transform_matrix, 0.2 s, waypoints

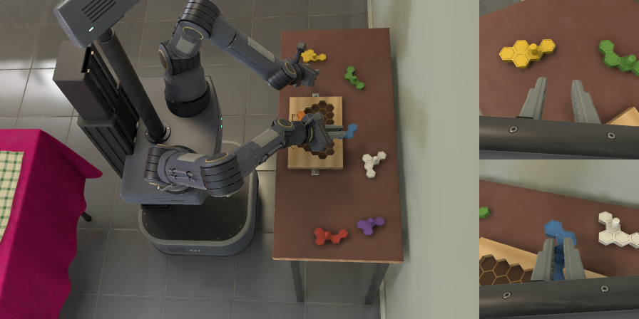R 577 -41 842, 77 32 -55, 39 -92 0, 11. L 487 198 830, 39 58 -72, 83 -56 0, 30. Base. Camera 519 -868 2386, -14 42 -89, 99 7 -13
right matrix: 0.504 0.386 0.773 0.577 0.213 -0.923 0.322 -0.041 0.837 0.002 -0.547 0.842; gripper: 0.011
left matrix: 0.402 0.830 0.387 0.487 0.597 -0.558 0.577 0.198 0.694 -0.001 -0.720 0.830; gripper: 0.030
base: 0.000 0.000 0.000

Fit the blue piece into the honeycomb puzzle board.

right matrix: 0.528 0.262 0.807 0.556 0.145 -0.965 0.218 -0.045 0.836 0.002 -0.548 0.841; gripper: 0.000
left matrix: 0.296 0.911 0.289 0.489 0.650 -0.413 0.638 0.227 0.700 -0.001 -0.714 0.828
